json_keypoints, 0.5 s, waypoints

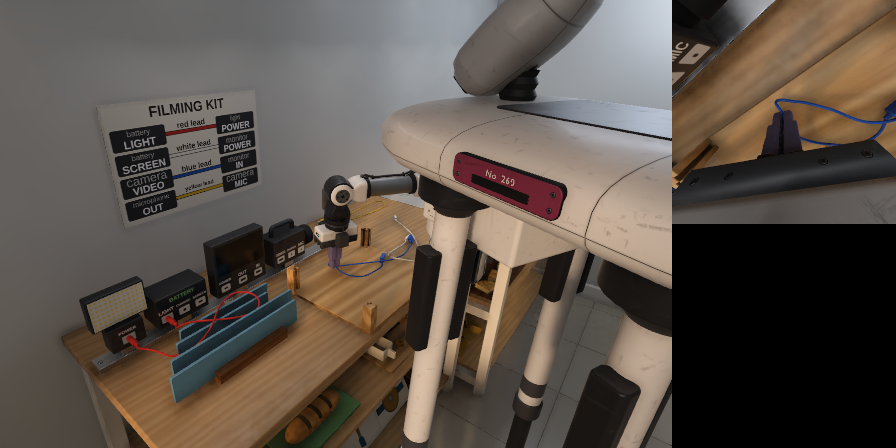R 603 97 37, 9 0 -100, 5 -100 0, 3. Base. Camera -280 520 606, 82 -40 -42, -43 -90 1
{"arm": {"points": [592.5, 96.3, 156.0, 602.8, 108.0, 36.5, 604.0, 85.5, 36.6]}, "base": [0.0, 0.0, 0.000]}

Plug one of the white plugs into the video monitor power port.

{"arm": {"points": [592.6, 96.3, 155.9, 602.2, 120.8, 36.3, 604.7, 72.4, 36.4]}, "base": [-0.1, 0.0, 0.000]}
